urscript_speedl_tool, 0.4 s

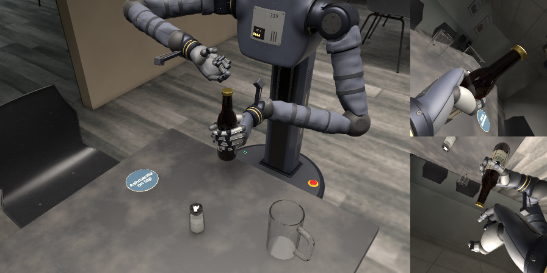R 29 444 935, 43 -53 -73, 47 82 -32, 36, tips 15 12 124, 15 82 126, 6 44 74, -10 40 66, -22 39 60. L 10 638 889, -97 1 -25, -25 6 97, 14, tips 15 -28 122, 20 -63 123, 4 -52 123, -12 -56 119, -28 -74 109. Camera 787, -2 59 80, 100 3 0

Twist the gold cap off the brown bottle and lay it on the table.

speedl(in_tool([0.009, 0.019, -0.016, 0.15, 0.49, 0.52]), a=5) # right
rq_move(159) # right
set_thumb([0.000, 0.000, 0.000]) # right
set_index([0.000, 0.000, 0.000]) # right
set_middle([0.000, 0.000, 0.000]) # right
set_ring([0.000, 0.000, 0.000]) # right
set_little([0.000, 0.000, 0.000]) # right
speedl(in_tool([0.000, 0.000, 0.000, 0.00, 0.00, 0.00]), a=5) # left
rq_move(255) # left
set_thumb([0.000, 0.000, 0.000]) # left
set_index([0.000, 0.000, 0.000]) # left
set_middle([0.000, 0.000, 0.000]) # left
set_ring([0.000, 0.000, 0.000]) # left
set_little([0.000, 0.000, 0.000]) # left
